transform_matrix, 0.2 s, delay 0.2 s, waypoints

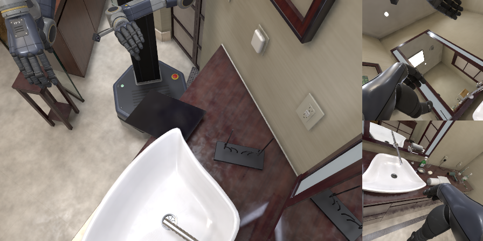R 513 -255 1258, 7 9 -99, 99 7 8, 96, tips 15 -12 123, 21 106 124, 4 106 125, -13 107 122, -28 104 102. L 416 -34 1133, 89 37 -26, -32 13 -94, 41, tips 15 -19 124, 21 -75 126, 4 -75 126, -12 -76 122, -28 -78 109. Camera 1040 -12 1873, -43 9 -90, 20 98 0
right matrix: -0.075 0.995 0.069 0.513 0.994 0.069 0.085 -0.255 0.080 0.075 -0.994 1.258; gripper: 0.096; thumb: 0.015 -0.012 0.123; index: 0.021 0.106 0.124; middle: 0.004 0.106 0.125; ring: -0.013 0.107 0.122; little: -0.028 0.104 0.102
left matrix: 0.316 -0.324 0.892 0.416 -0.919 0.130 0.373 -0.034 -0.237 -0.937 -0.257 1.133; gripper: 0.041; thumb: 0.015 -0.019 0.124; index: 0.021 -0.075 0.126; middle: 0.004 -0.075 0.126; ring: -0.012 -0.076 0.122; little: -0.028 -0.078 0.109

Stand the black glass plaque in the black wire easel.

right matrix: -0.075 0.995 0.070 0.514 0.994 0.069 0.084 -0.255 0.079 0.076 -0.994 1.258
left matrix: 0.260 -0.060 0.964 0.388 -0.953 0.142 0.266 -0.069 -0.153 -0.988 -0.020 1.064; little: -0.027 -0.077 0.109
